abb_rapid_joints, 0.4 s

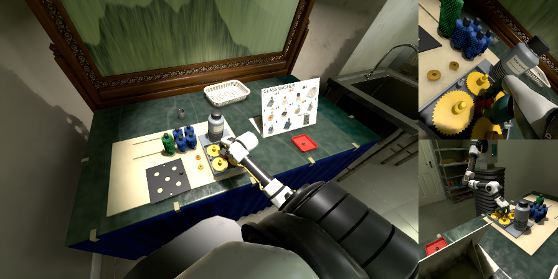R joints -5 30 103 24 -57 10, 434 -377 64, 3 1 -100, 100 -4 3, 14, tips 15 32 124, 24 61 125, 6 61 125, -10 43 56, -22 42 51. Torso joints 396. Base. Head -32 49. Camera 63 -46 745, 55 -34 -76, -52 -85 0
MoveAbsJ [-5.1,29.7,103.0,23.8,-57.2,10.4], vmax, fine, tool0;
g_MoveTo 14.5;
Set_thumb [15.0,31.6,123.9];
Set_index [23.5,60.7,125.3];
Set_middle [6.2,61.3,125.1];
Set_ring [-9.9,42.9,55.7];
Set_little [-21.9,41.9,50.9];
Set_torso [396.0];
Set_base [0.0,0.0,0.0];
Set_head [-31.5,48.8];

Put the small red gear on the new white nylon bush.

MoveAbsJ [-5.3,30.0,103.3,23.9,-57.4,10.7], vmax, fine, tool0;
g_MoveTo 43.0;
Set_thumb [15.0,16.7,123.9];
Set_index [23.6,78.5,125.2];
Set_middle [6.1,79.1,125.0];
Set_ring [-9.9,39.9,58.7];
Set_little [-20.9,38.9,53.9];
Set_base [0.0,0.1,0.0];
Set_head [-31.4,48.7];
